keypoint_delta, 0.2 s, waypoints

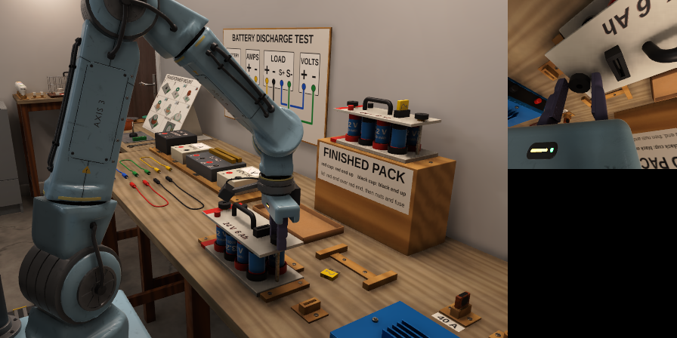R 42 365 766, 0 100 0, -23 0 97, 36. Camera 467, 0 29 96, 100 0 0

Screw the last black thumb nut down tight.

R493500496523500513476500488
